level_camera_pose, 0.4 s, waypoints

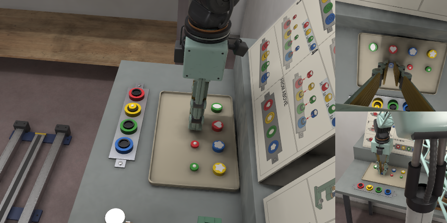R 88 602 601, 0 100 0, -10 0 -100, 18. Camera 635, 2 70 72, 100 -3 0
R522650400500600500490500400018

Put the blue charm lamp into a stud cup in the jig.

R521645400500600500490500400000
